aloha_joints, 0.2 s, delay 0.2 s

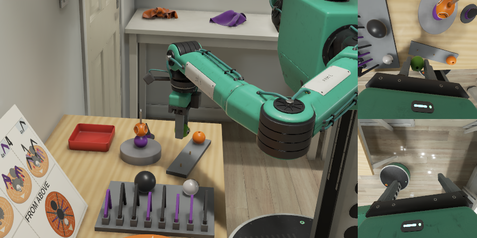R joints 15 106 7 108 -67 106 -160, 400 -528 1154, 0 0 -100, 0 -100 0, 110. L joints 82 45 -81 116 86 -95 47, 508 177 925, 0 0 -100, -40 -92 0, 35. Torso joints 580. Base. Camera 691 1273 1493, -14 -89 -43, -99 14 4
[1.429, 0.788, -1.417, 2.029, 1.502, -1.657, 0.817, 0.31, 0.264, 1.855, 0.125, 1.890, -1.169, 1.844, -2.786, 1.00, 0.580, 0.000, 0.000, 0.000]

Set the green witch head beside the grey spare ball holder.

[1.347, 0.793, -1.460, 2.024, 1.408, -1.592, 0.807, 0.29, 0.266, 1.855, 0.125, 1.891, -1.170, 1.844, -2.786, 1.00, 0.580, 0.000, 0.000, 0.000]
